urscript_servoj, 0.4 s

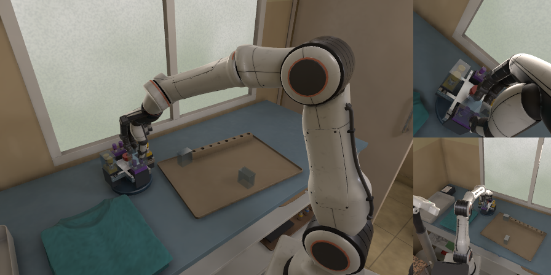R joints 7 13 102 -18 31 8, 708 -79 185, 4 1 -100, 96 -27 3, 30, tips 21 42 176, 34 92 178, 9 93 178, -14 61 79, -31 59 72. Torso joints 512. Base. Camera 121 467 709, 42 -74 -52, -87 -50 1
servoj([0.1288, 0.2288, 1.7731, -0.3098, 0.5440, 0.1368])
rq_move(200)
set_thumb([0.021, 0.042, 0.176])
set_index([0.034, 0.092, 0.178])
set_middle([0.009, 0.093, 0.178])
set_ring([-0.014, 0.061, 0.079])
set_little([-0.031, 0.059, 0.072])
set_torso([0.512])
set_base([0.000, 0.000, 0.0000])

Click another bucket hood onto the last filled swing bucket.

servoj([0.1272, 0.2304, 1.7758, -0.3127, 0.5378, 0.1441])
rq_move(227)
set_thumb([0.024, 0.074, 0.165])
set_index([0.031, 0.074, 0.173])
set_middle([0.008, 0.077, 0.172])
set_ring([-0.014, 0.062, 0.079])
set_little([-0.030, 0.059, 0.072])
